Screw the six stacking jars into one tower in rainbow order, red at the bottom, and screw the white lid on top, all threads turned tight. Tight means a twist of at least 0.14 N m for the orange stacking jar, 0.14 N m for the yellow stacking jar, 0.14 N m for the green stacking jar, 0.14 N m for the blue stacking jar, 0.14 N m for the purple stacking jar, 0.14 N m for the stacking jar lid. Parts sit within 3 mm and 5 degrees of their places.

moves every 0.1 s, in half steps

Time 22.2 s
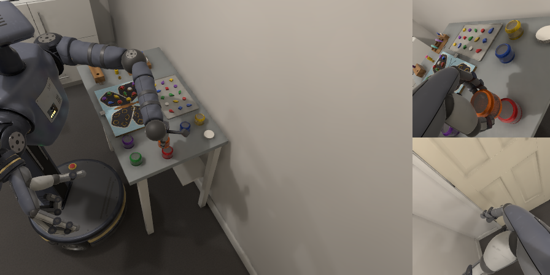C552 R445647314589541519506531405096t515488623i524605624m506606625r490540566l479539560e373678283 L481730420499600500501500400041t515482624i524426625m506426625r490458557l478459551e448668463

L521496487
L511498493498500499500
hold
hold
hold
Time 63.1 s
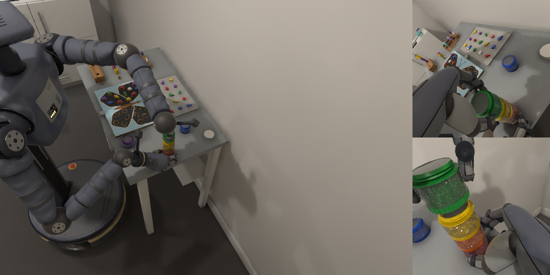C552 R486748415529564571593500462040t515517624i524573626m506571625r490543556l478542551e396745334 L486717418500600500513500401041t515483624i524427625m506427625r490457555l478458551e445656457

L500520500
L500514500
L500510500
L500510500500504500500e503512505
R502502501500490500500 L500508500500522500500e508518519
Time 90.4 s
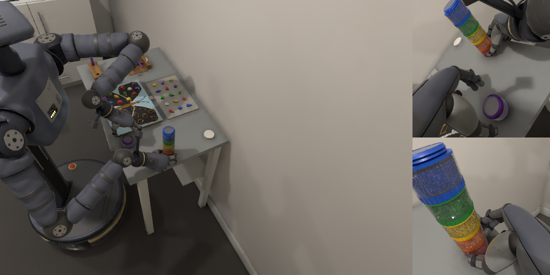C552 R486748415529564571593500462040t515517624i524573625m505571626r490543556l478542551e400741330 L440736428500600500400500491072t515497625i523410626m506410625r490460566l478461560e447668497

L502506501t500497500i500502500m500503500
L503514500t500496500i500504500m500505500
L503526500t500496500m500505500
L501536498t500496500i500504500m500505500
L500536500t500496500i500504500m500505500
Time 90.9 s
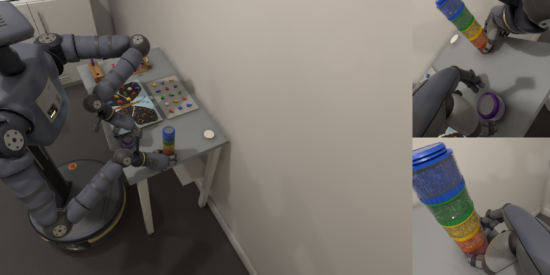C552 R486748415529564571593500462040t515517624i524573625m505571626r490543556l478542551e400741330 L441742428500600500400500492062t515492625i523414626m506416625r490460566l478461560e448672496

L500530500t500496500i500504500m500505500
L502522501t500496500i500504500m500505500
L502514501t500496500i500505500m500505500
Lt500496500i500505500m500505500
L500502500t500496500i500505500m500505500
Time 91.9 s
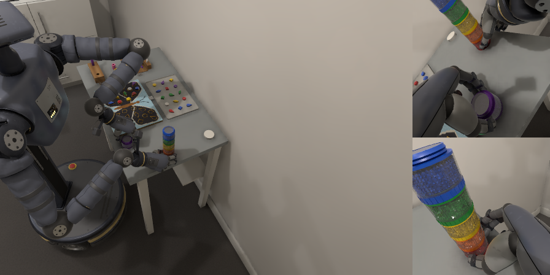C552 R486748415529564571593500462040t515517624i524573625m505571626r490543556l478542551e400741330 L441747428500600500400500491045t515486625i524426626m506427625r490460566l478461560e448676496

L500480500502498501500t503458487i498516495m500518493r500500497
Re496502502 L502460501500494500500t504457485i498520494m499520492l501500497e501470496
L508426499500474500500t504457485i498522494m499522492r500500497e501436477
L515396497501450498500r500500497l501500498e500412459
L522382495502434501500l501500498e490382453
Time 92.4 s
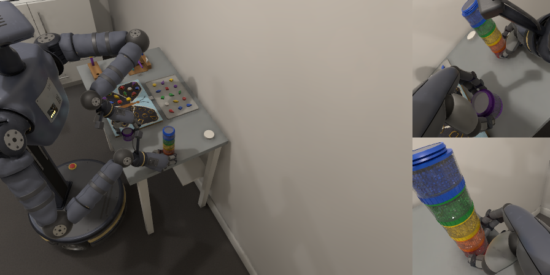C552 R486748415529564571593500462040t515517624i524573625m505571626r490543556l478542551e400741330 L443728427500600500406500466041t516483624i524426625m505427625r490460561l479460556e448664492

L528378494502428501500r500500497l500500498e473356454
L535376492500426500500e453346453
L542380490500426500500r500499497l500500498e437356453
L564398485500424500500e444394449
L589420480500426500500r500499498l500499498e476460447
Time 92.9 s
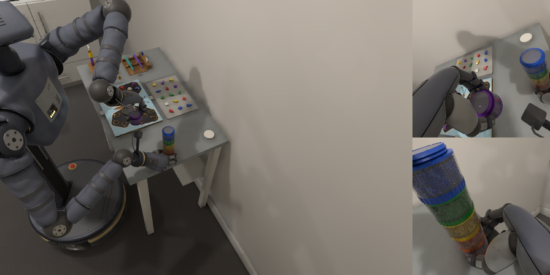C552 R486748415529564571593500462040t515517624i524573625m505571626r490543556l478542551e400741330 L453700425500600500443500418041t516483625i524426625m505427625r490459558l479460553e436628480

L606454478500430500500e510518444
L612484478500434500500e534564440
L605500480500444500500i497523494r500499499l500499499e529566436
L592508483500460500500e510544431
L569508489500478497500e500524443
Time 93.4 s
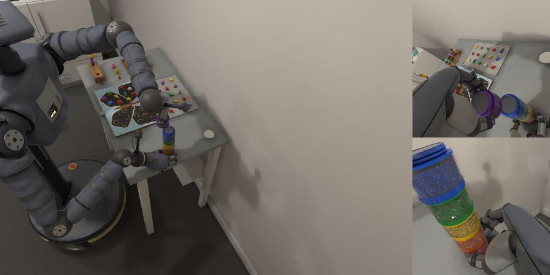C552 R486748415529564571593500462040t515517624i524573625m505570626r490543556l478542551e400741330 L480694419499600500495500400041t516483625i524426625m505427625r490458556l478459551e440638462

L545504493t503458485r500498499
Rt504542485m500480492 L523502498
L508502499
hold
hold
L499512502
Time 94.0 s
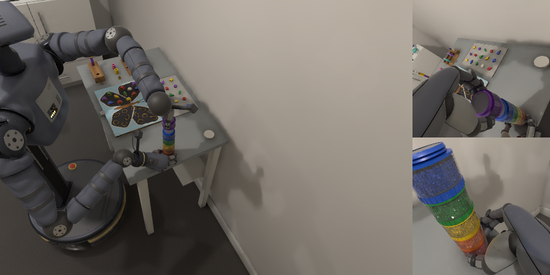C552 R486748415529564571593500462040t515516624i524573625m506570626r490543556l478542551e400741330 L486695418500600500498500400041t516483625i524426625m505427625r490457556l478459551e440641458

L499524502
L500528500e510520503
L502526501e512524505
L500522500e509520505
L500514500e506512502
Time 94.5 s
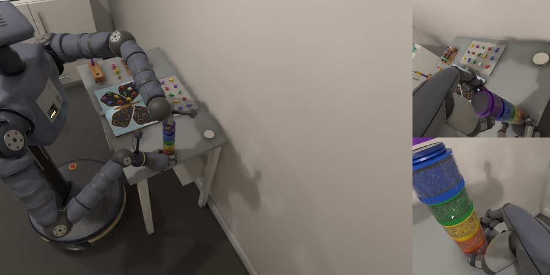C552 R486748415529564571593500462040t516516624i524573625m506570626r490543556l478542551e400742330 L486701418500600500498500400041t516483625i524426625m505427625r490457556l478459551e443645459

L500510500e504508501
R500502500500498500500 L500510500500502500500e505510504
R503502500500490500500 L500506500500522500500e509512520
R504504498500478500500 L500506500502548501500e512514539
R507504501500464500500 L502506501502580501500e513508563
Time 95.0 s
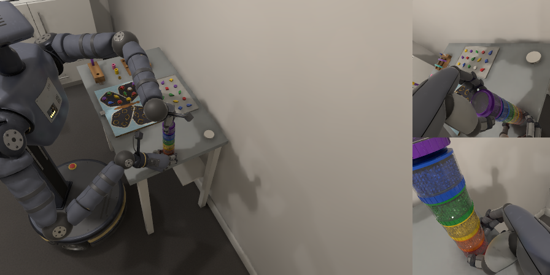C552 R486748415525565572594500467040t516516624i524573625m506570626r490543556l478542551e401739327 L486703418500600500487500401041t516483624i524426625m505427625r490457556l478459551e444648463

R510504500502454501500 L503506500499602502500e511504584
R513504500502450501500 L504506501499612502500
R513504500500448500500 L504506501500614500500
R513504500500450500500 L503506500500612500500e493498600
R513504500500452503500e545456498 L503506500500612500500
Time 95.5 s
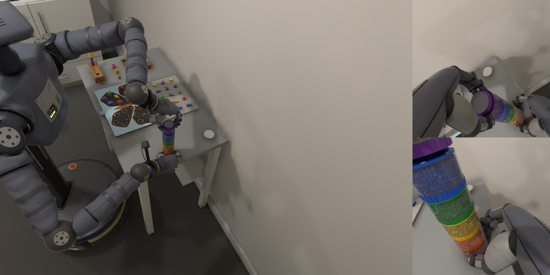C552 R487748415493565576600500509040t516516624i524573625m506570625r490543556l478542551e414721315 L486703418500600500412500452041t516483624i524426625m505427625r490457556l478459551e445647487

R513504503500450503500e536484522 L503506500500612500500
R511504506500448500500 L503506500500612500500
R509504508500452500500 L503506500500608500500
R509504508502454501500 L502506501499602502500e487538559
R506504508502456501500 L502506501499596502500
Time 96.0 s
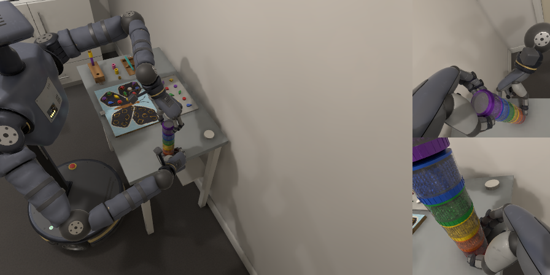C552 R488748416461565566586500551040t516516624i524573625m506570625r490543556l478542551e424719324 L487703418500600501413499549041t516483624i524426625m505427625r490457556l478459551e442655509

R506502508500458500500 L503506500498590499500
R505502507500460500500 L501506498498588499500
R505502507502458501500 L501504498500592500500e518582481
R505502509500456503500t501543485i497477493 L501504498499598502500
R504502508500460500500 L502506501499586502500
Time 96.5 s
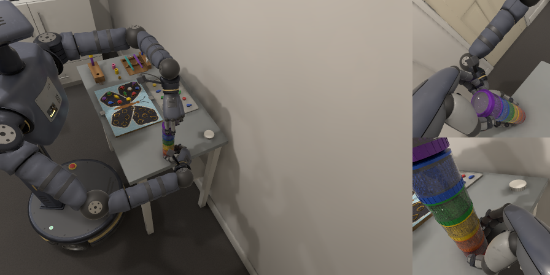C552 R489748417437564544558500582040t516516624i524573625m506570625r490543556l478542551e436714341 L487703418500600500488500599041t516483625i524426625m505427625r490457556l478459551e445671507

R499502507500470500500 L500506500500564500500
R499502504500482500500e513488531 L498504499500540500500e512536461
L500504500
hold
hold
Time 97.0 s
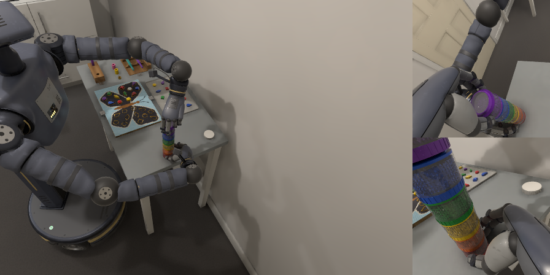C552 R489748417432564535545500589040t515516624i524573625m506570625r490543556l478542551e440711349 L487703418500600500520500598041t516483624i524426625m505427625r490457556l478459551e447677499

Lt502460486i497522494m500521492
L502504501502498501500t501480496i499511498m501510497
L502502501502496501500t500501500i501500500m500500501
L502502501500494500500t500501500i501498500m500498500
R500502500500502500500 L502500501500492500500t500502500i500497500m499497500
R498502499500510500500 L502500501500478500500t500503500i499496500m500497500
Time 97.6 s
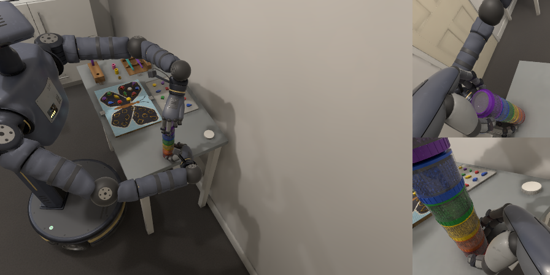C552 R489748417432564535546500589040t515516624i524573625m506570626r490543556l478542551e440711349 L487703418500600500514500599047t515486625i524423625m505424626r490457556l478459551e447676500

R498502496500520500500 L500500500500458500500t500508500i499492500m500492500r500502502l500501501
R498504493500532500500 L500500500500434500500t500507500i500492500m501492500r500501504l501503503
R496504492500540500500 L500498500500416500500t500503500i500496500r500502507l501502505
R494504492500544500500 L499500502500408500500
R492504491500544500500e452516429 L498500499500406500500r500501503
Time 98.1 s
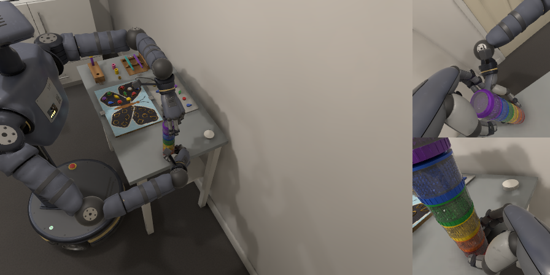C552 R489748417447565554572500570040t515517624i524573625m506571626r490543556l478542551e431717334 L487704418500600501448499585061t515492625i524416625m506416626r490459562l479461556e443673510

R492504491502544501500e454510433 L498500499500404500500t500499500r500500502l500500502
R491504492502546501500 L500498500500402500500r500500502
R491504495500548500500 L501500498500398500500l500500502
R489506494500550500500 L501500498500392500500r500500502
R489506494500550500500 L500500500500388500500l501500502
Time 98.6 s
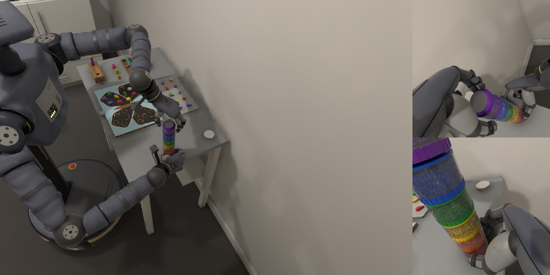C552 R488748416471565570593501537040t515517624i524573625m506571626r490543556l478542551e420717318 L486704418500600500402500517060t515491625i524416625m506416626r490459565l478461558e446664502

R487506497503548500500 L500500500500390500500r500501501e518478409
R486506501503546500500e455538492 L501502498502394501500e506444404
R485504503501548498500e442574520 L500502500502394501500e492412397
R486504501500550500500e438586537 L500498503503388500500e483414392
R489504501500552500500e442582551 L500496503501386498500e486462395
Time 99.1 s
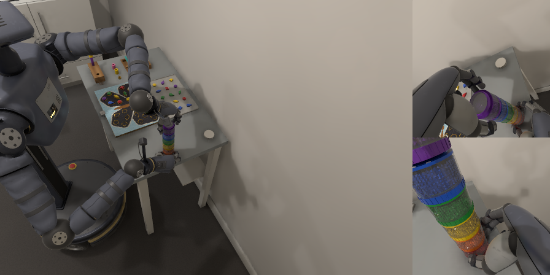C552 R486748415507565576599500490040t514517624i524573625m506571626r490543556l478542551e408729319 L486703418500600500442500419060t515491625i524416625m506416626r490460566l479461560e446649476

R490504502501552498500e449574559 L502498501500388500500e491502407
R493504502501544498500t504542485 L502502501499410502500e490502427
R496504502501530498500 L502500501500438500500e486490447
R497502500501516498500 L500498500500468500500
R499502502 L500500500500490500500
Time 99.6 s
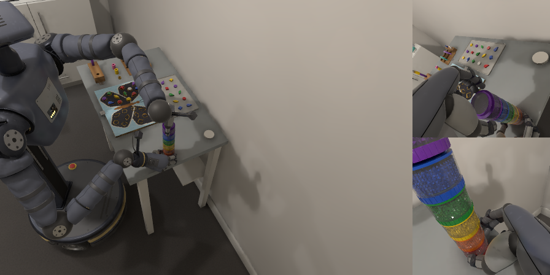C552 R486748415529564571593500462040t515516624i524573625m506570626r490543556l478542551e400741329 L486703418500600500499500400060t515491625i524416625m506416626r490460566l479461560e443647459

R500502503500502500500
hold
hold
Lt500498500i500502500m500503500
R498504499 L503500500t500495500i500505500m500505500
Lm500505500
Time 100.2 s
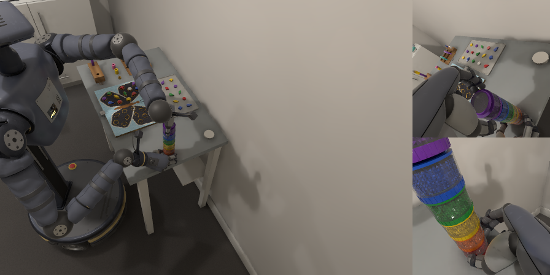C552 R486748415529564571593500462040t515516624i524573625m506570626r490543556l478542551e400741330 L487703418500600500498500400056t515489625i524418625m506418626r490460566l479461560e443648459

L502500501500498500500t500496500i500505500m500505500
L502500501500500500500t500496500i500505500m500506500
Lt500496500i500505500m500506500
L500500500t500496500i500505500m500506500
R500502500 Lt500501500i500505500m500500499
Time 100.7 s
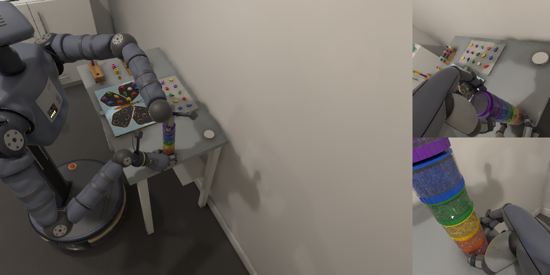C552 R486748415529564571593500462040t516516624i524573625m506570626r490543556l478542551e400741330 L487703419500600500498500400045t515486625i524425626m506425626r490460566l479461560e443648459

Lt500492499m500504498
R500504500500498500500 L500502500500504500500t501475495i499510498m500512496r500499498l500500498
R502504501500490500500 L500502500500524500500t503460488i498517495m500519494r500500497l500500497e504498517
R503504500500478500500 L500502500500550500500t503457485i498520494m500521493e511506540
R507504501500464500500 L502504501499578502500t503457485i498522494m500522493r500500497l501500497e516514565
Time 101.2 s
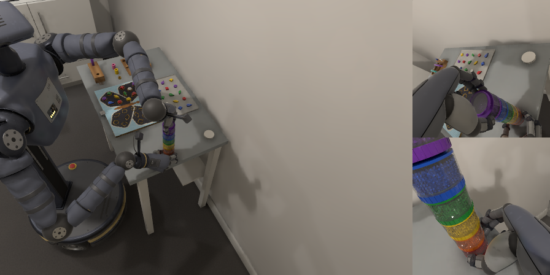C552 R486748415521565573596500473040t516516624i524573625m506570625r490543556l478542551e402739327 L487704418500600500473500404042t516483624i524426625m506426625r491460563l479461557e445648463

R510504500502454501500 L503504500499600502500m499522492r500500497
R510504500502450501500 L503504500500610500500i497522494m499523492l501499498
R510504500502448501500 L501504498500612500500t504458485r499500497l500500498
R513504500502450501500 L500504500500610500500
R513506500499452502500e544456497 L502504501499610502500m500522492r500499497l500500498e490508600
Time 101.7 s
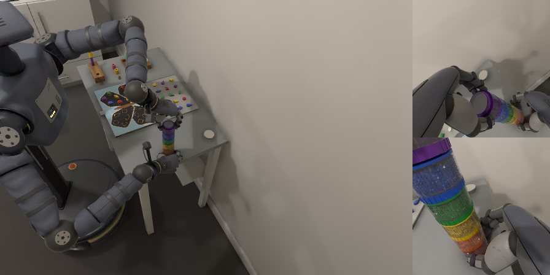C552 R487748415490564576599500514040t516516624i524573625m506570625r490543556l478542551e414720315 L486704418500600500407500463041t515483624i524427625m505426625r490460559l479461554e445648487

R513504503499452502500e535484521 L502504501499610502500
R509504505502448501500 L502504501499610502500
R509504505502450501500 L502504501500606500500r499499499l500499499
R508504506500454500500 L502504501500598500500
R505504507500458500500 L502504501499592502500e494538536
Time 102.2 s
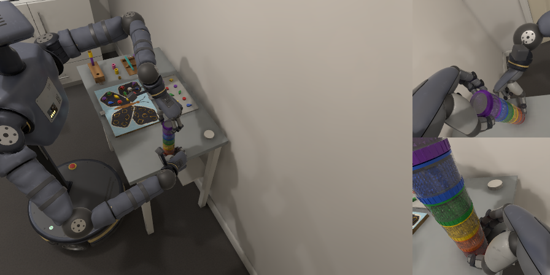C552 R489748416458565564584500554040t516516624i524573625m506570625r490543556l478542551e424718325 L486704418501600501418500557041t516483624i525427625m505426625r490459557l479460552e442656509

R503504505502460501500 L502504501499588502500r500499499l500499499
R503504505502460501500 L503504500499588502500
R505504507500458500500t501542485 L503504500500590503500e519578477
R504504508499456502500e553468575 L503504500500596503500e525600451
R504502508499460502500 L502504501499586504500
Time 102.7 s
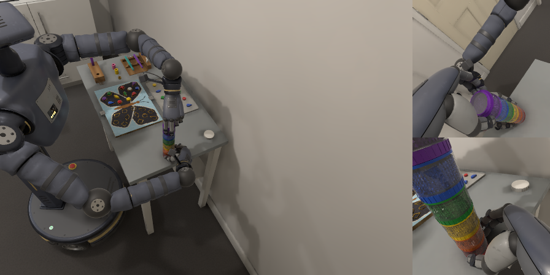C552 R489748417437564544558500581040t516516624i524573625m506570625r490543556l478542551e436714340 L487704418501600501489499599041t517483624i524427625m505426625r490458556l478459551e445673507

R501502506500470500500 L502504501499564504500
R497502503500482500500 L500504500500538500500
R496502502500490500500 L498504499500516500500
L500504500t496457485m501520493r500499499l500499500
L500504500502502501500
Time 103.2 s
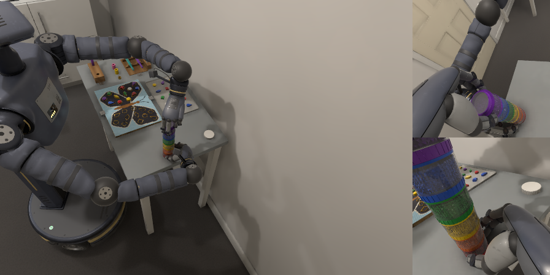C552 R489748417432564535545500589040t516516624i524573625m505570625r490543556l478542551e441710349 L487704418501600499520501598041t521483625i524426625m505427625r490457556l478458551e447676500

hold
Lt497459486i498521494m500519493
L500504500502496501500t496479496i499510498m500509498
L502502501502492501500t500501500i499500500m499500500
L502502501502488501500t500502500i500498500m500499500
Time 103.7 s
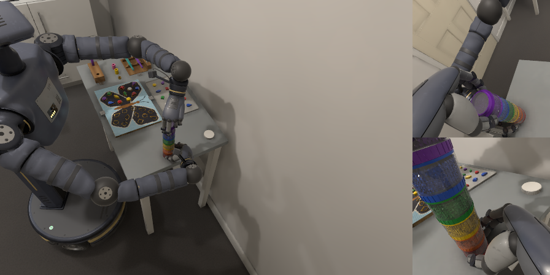C552 R489748417432564535545500589040t516516624i524573625m505570625r490543556l478542551e441710349 L487704418501600500516500599044t521485625i524425625m505426626r490457556l478458551e447676500

R499502502 L500502500500486503500t500502500i500497500m500497500
L499490502500490500500t500503500i500497500m500497500
L500474503500494500500t498507500i500492500m500492500r500502502l500501501
R498504499500508500500 L515452510500486500500t497513499i500483499m501484499r500501503l501503503
R498504496500520500500 L538434523500466500500t496511500i500485500m501485500r500502507l501503504
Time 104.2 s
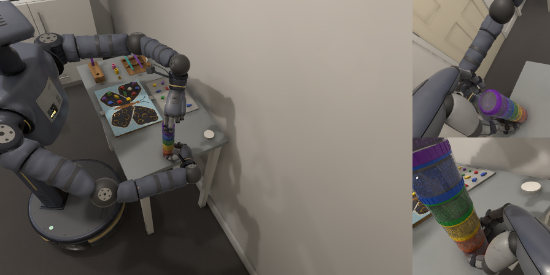C552 R489748418433564537548500588040t515516624i524573625m506570626r490543556l478542551e440711348 L489697420500600500503500600068t519495624i524411625m506413625r490458558l478460553e446673502

R496504492500536500500 L561448542500450500500t496507500i500492500m501491500l501501505
R495504491500550500500 L581480556500440500500t497502500r500501503l500500504
R493504489500556500500 L588518560500434500500i500502500r500500502l500500502
R490504490500560500500 L582548557500434500500r500500502l500500502
R490506490502560501500 L572574551500434500500
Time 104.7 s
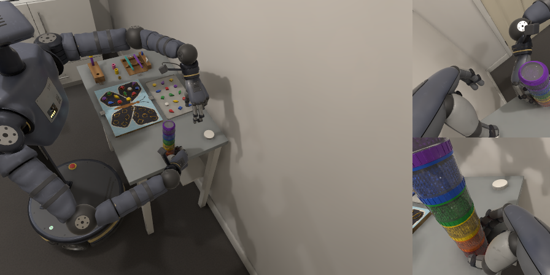C552 R489748416457565563583500556040t515516624i524573625m506570626r490543556l478542551e427718327 L510698434499600500448500585076t515499624i524408625m507408625r490460564l478461558e444670508

R489506491502560501500e449496430 L562588544501434498500r500500502l500500502e493520521
R487506494500556500500 L555592537501438498500r500500502e497518513
R485506496500552500500 L547588531501444498500l501500501
R486506499502548501500 L542584527500446500500
R486506501503546500500e448558506 L542582527498446499500
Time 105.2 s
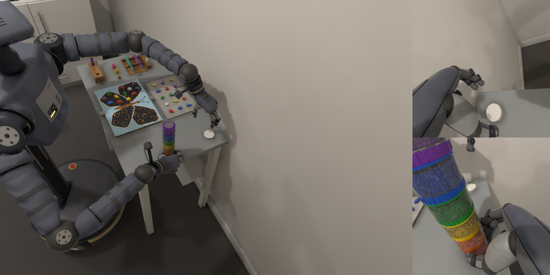C552 R488748415491565575599500512040t515517624i524573625m506571626r490543556l478542551e416718314 L523721444499600500411499545076t515499624i524408625m507408625r490459566l479461559e443676510

R487504503503548500500e436588533 L542584527501446498500
R487504503500552500500 L538580526501456498500
R487504503500556500500 L533576522501468498500
R490504502501550498500 L523562516500484500500
R493504502501536498500 L512542507
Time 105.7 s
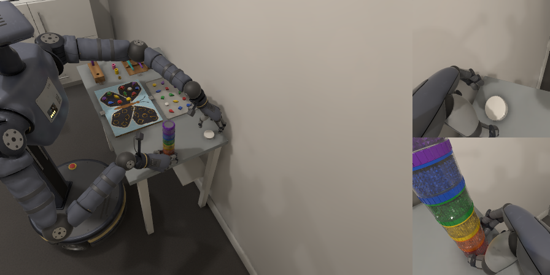C552 R486748415525565572595500468040t515517624i524573625m506570626r490543556l478542551e402738327 L532740449499600500401499517076t515499624i524408625m507408625r490459566l479461559e445684504

R497504500501520498500 L505522504
hold
R500504500500504500500
hold
hold
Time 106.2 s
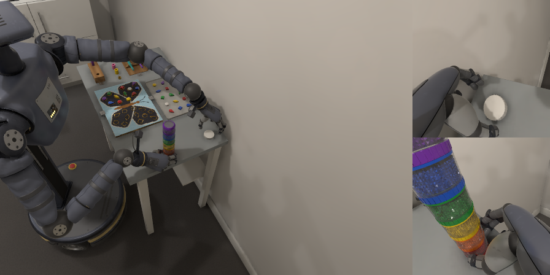C552 R486748415529565571592500462040t515516624i524573625m506570626r490543556l478542551e400741331 L532742450500600500401500517076t515499624i524408625m507408625r490459566l479461559e445685503

L498510499t500498500i500502500m500501500
L498520499t500495500i500505500m500505500
L498532499t500495500i500505500
L501536498t499495500i500505500m500505500
L501532498t499495500i500505500m500505500
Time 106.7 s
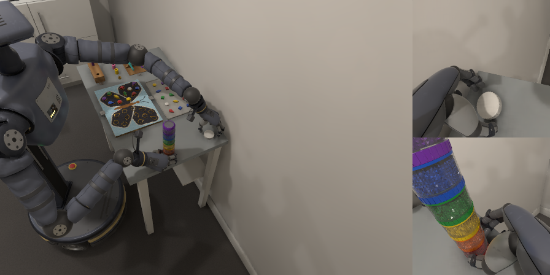C552 R486748415529565571592500462040t515516624i524573625m506570626r490543556l478542551e400741331 L532747449500600500401500517066t515494624i524413625m507413625r490459566l479461559e445688503

L500520500t500495500i500505500m500505500e503502497
L500510500t500495500i500505500m500505500
Lt500496500i500505500m500505500
Lt500496500i500505500m500505500
Lt500496500i500505500m500505500
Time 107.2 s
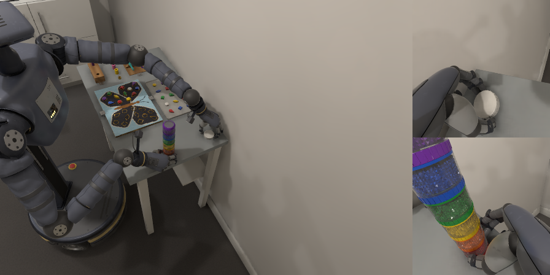C552 R486748415529565571592500462040t515516624i524573625m506570626r490543556l478542551e400742331 L532750449500600500401500517050t515487624i524422625m506421626r490459566l479461559e445689502

Lt500496500i500505500m500505500
Lt500496500i500505500m500505500
Lt500501500i499500500m500505500
Li500499500m500506500
L500498500t501484498i499508499m500507498r500500499l500500499
L500484500t503467492i499516496m499512495r500500497l500500497
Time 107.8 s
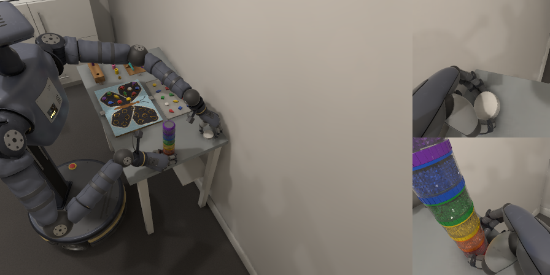C552 R486748415529565571592500462040t515516624i524573625m506570626r490543556l478542551e400742331 L532750449500600500402500517045t515486624i524425625m506427626r490459566l479461559e445689502

L500462500t504455485i498521494m499518492
L497428497501496498500r500500497
L492402494500488500500t504457485i497522494m500520493r500500497l501499498
L488390490500464500500l501499498e505440497
L482392488500438500500r500500497l501499498e512434476
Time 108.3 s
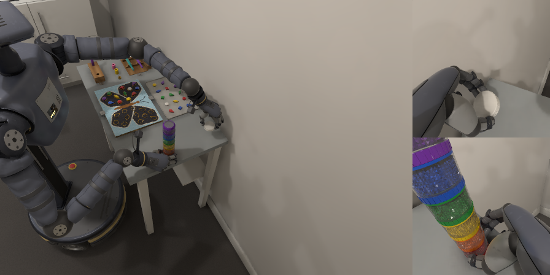C552 R486748415529565571592500462040t515516624i524573625m506570626r490543556l478542551e400741331 L530730448500600500400500505041t515483624i524426625m506427625r490460561l479460555e445679504

L478396482500424500500r500500497l500500498e515434453
L478398482502420501500
L478396482502420501500r500499497l500500498
L472398480502418501500
L459410471502418501500
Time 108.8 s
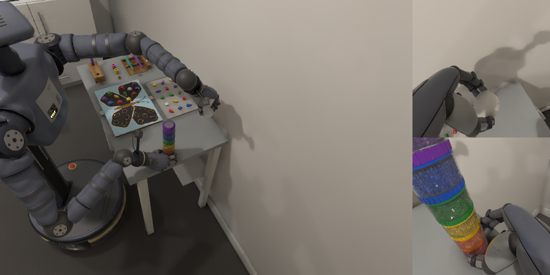C552 R486748415529565571592500462040t515516624i524573625m506570626r490543556l478542551e400742331 L524704444501600500418500443041t515483624i524426625m506427625r491459558l479460553e449663487

L447424461500420500500r499499499l500499499e496450401
L436448455500426500500e490454411
L433472452500432503500e479444415
L425490446500438503500e468432422
L415498440502444501500e460428429
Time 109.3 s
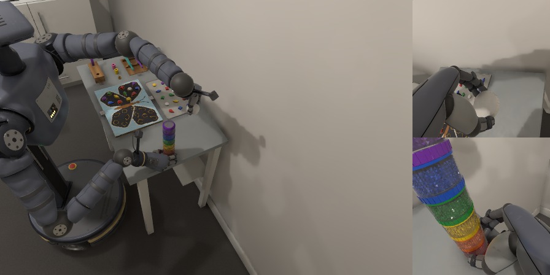C552 R486748415529565571592500462040t515516624i524573625m506570626r490543556l478542551e400742331 L506689432501600500478500403041t515483624i524426625m506427625r490458556l478459552e445648464

L413504442502460501500e465442448
L423506449499480502500e476460475
L439508460e486476491
L461506475e494488495
L479504485
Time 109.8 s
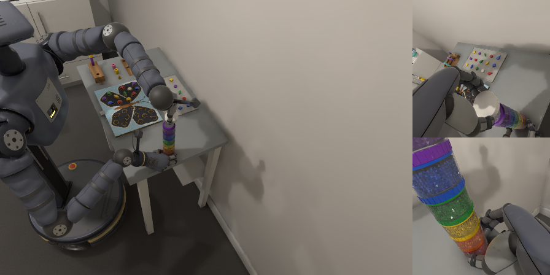C552 R486748415529565571592500462040t515517624i524573625m506570626r490543556l478542551e400742331 L488690420501600500496500400041t515483624i524426625m506427625r490458556l478459552e439638457

hold
Rt503542485
hold
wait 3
L503502500
hold
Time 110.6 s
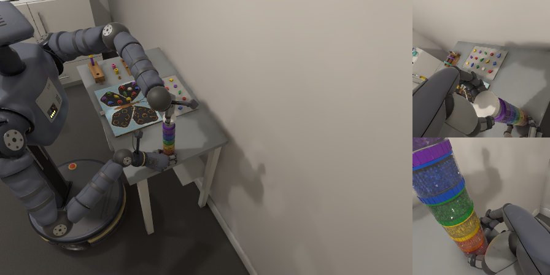C552 R486748415529565571592500462040t515516624i524573625m506570626r490543556l478542551e400742331 L487690419500600500496500400041t515483624i524426625m506427625r490458556l478459552e439638457

hold
hold
L500512500
L497524500
L499528502e512520510
L499526502e514524511
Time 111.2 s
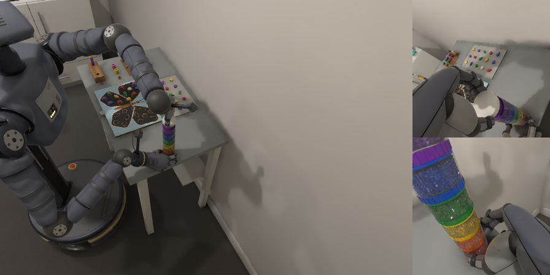C552 R486748415529565571592500462040t515516624i524573625m506570626r490543556l478542551e400742331 L486694419500600500496500400041t515483624i524426625m506427625r490458556l478459552e440640458

L502522501
L500516500
L500512500
R500504500500498500500 L502510501500504500500
R502504501500490500500 L502510501502524501500e509512520
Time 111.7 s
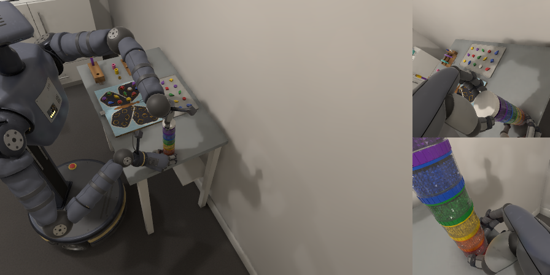C552 R486748415529565571593500462040t515517624i524573625m506570626r490543556l478542551e400741331 L486698419501600500495500400041t515483624i524426625m506427625r490458556l478459552e442642459

R504504501500478500500 L502510501500550503500e517520545
R507504501502462501500 L504510501499580502500e515508570
R510504500502452501500 L504510501499604502500e499474582
R510504500502448501500 L504510501502616501500t503457485r500499499e491468589
R509506502502448501500 L504510501502618501500e496494603
